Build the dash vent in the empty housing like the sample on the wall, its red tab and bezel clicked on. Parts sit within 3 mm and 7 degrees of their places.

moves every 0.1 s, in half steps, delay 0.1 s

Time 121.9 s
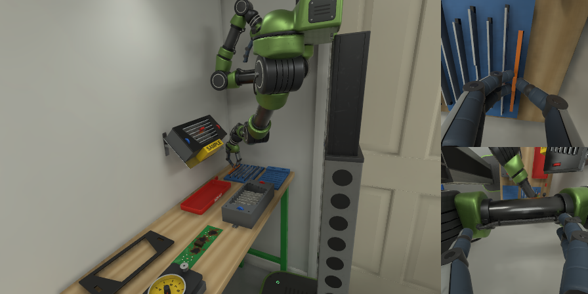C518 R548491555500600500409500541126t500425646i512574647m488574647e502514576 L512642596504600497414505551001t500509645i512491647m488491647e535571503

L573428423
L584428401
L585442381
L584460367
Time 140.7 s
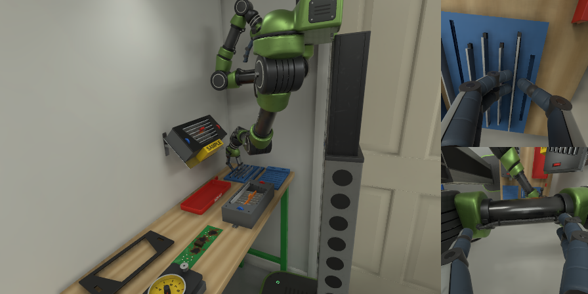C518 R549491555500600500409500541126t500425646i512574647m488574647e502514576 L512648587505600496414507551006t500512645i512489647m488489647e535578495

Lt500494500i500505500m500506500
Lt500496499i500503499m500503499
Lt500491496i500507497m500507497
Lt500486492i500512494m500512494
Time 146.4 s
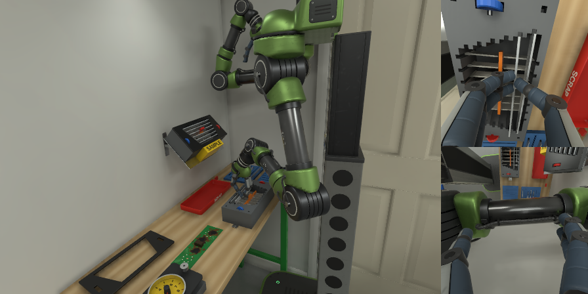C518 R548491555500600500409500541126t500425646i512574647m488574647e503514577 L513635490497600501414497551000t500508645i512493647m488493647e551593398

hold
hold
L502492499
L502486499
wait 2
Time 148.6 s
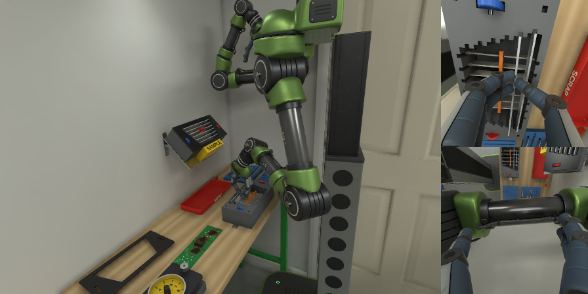C518 R548491555500600500409500541126t500425646i512574647m488574647e503514577 L513634490498600502414497551000t500508645i512494647m488493646e552592398

hold
L503500501
L503500501
hold
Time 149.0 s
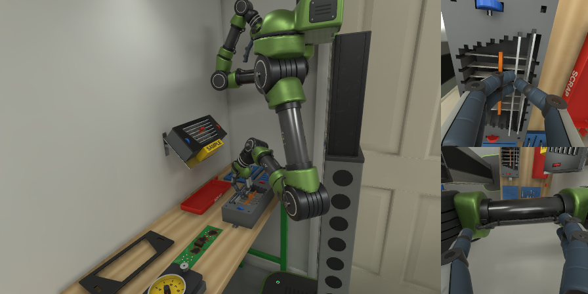C518 R548491555500600500409500541126t500425646i512574647m488574647e503514577 L513635490497600501414497552000t500508645i512494647m488493646e551593398

hold
hold
Lt500493497i500507496m500507497
L504498499t500501500i500501500m500501500
Lt500502500i500499500m500499500
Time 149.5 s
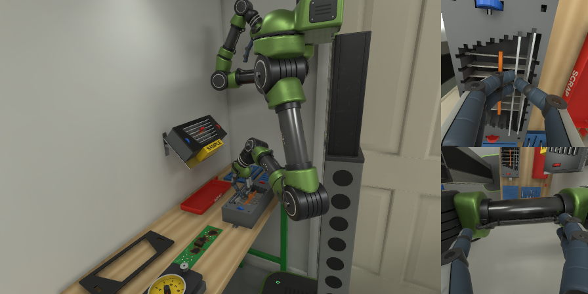C518 R548491555500600500409500541126t500425646i512574647m488574647e503514577 L513635490497600501414497552000t500509645i512493647m488493647e551593398

Lt500502500i500497500m500497500
Lt500503500i500496500m500496500
hold
Lt500501500i500497500
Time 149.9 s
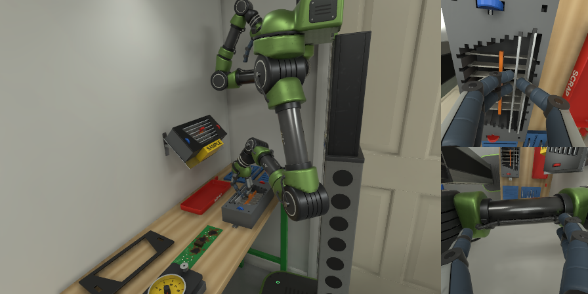C518 R548491555500600500409500541126t500425646i512574647m488574647e503514577 L513635490497600501414497552006t500512645i512490647m488489647e551593398

hold
hold
L504498499
Lt500501500
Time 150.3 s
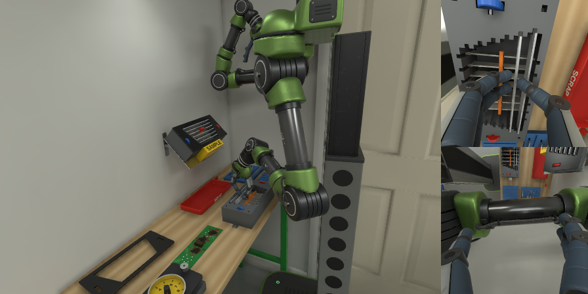C518 R548491555500600500409500541126t500425646i512574647m488574647e503514577 L513635490497600501414497552007t500512645i512488647m488489647e551593398

L506496498m500499500
hold
hold
hold
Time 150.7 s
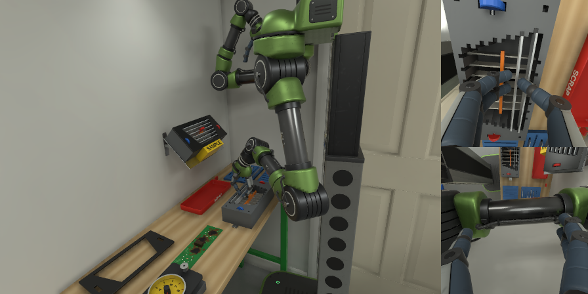C518 R548491555500600500409500541126t500425646i512574647m488574647e503514577 L514634490497600501414497552008t500513645i512488647m488488647e551592398

hold
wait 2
L505480507
L506466521
L508464555499500498500
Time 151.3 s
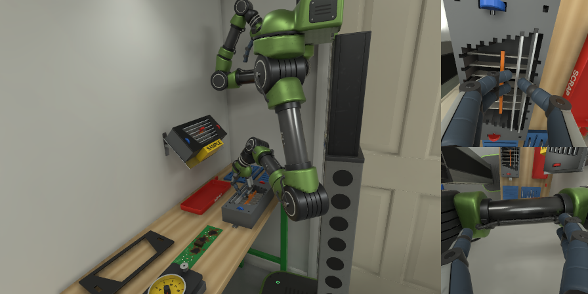C518 R548491555500600500409500541126t500425646i512574647m488574647e503514577 L514633491497600501414497552009t500513645i512488647m488488647e550593399

L511480590498500494500
L511494624495500493500
L512502643495500491500
L511506652495500491500
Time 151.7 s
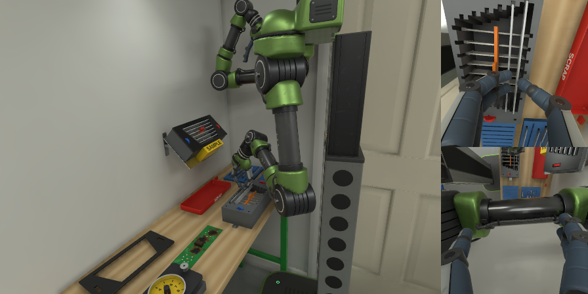C518 R548491555500600500409500541126t500425646i512574647m488574647e502514576 L516630506500600499414500552009t500513645i512488647m488488647e544599420

L511506652496500491500
L513508649
L513512649500500494500
L514520647
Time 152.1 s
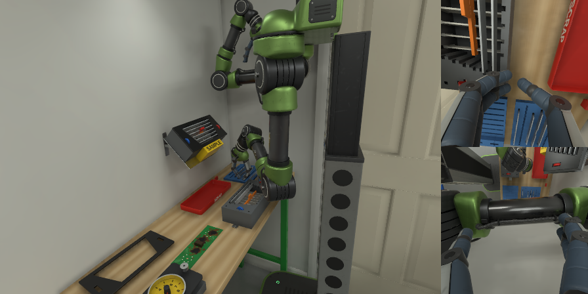C518 R548491555500600500409500541126t500425646i512574647m488574647e502514576 L518631532504600496414505551009t500513645i512488647m488488647e541600446

L512526648
L513532645
L513534645
L512532637
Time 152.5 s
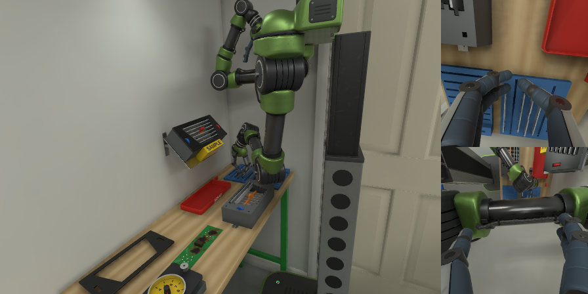C518 R548491555500600500409500541126t500425646i512574647m488574647e502514576 L520636558506600496415507551009t500513645i512488647m488488647e539594469

L511530624
L510532597
L507534568
L505526535
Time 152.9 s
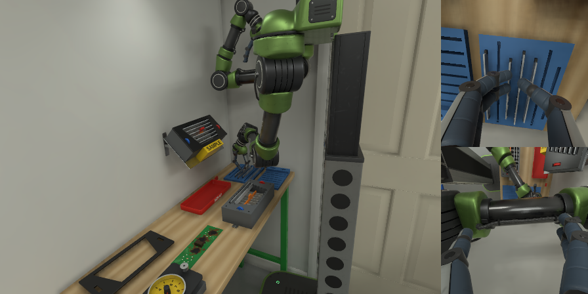C518 R549491555500600500409500541126t500425646i512574647m488574647e502514576 L522641578506600496415507551009t500513645i512488647m488488647e539585486

L502514512
hold
hold
hold
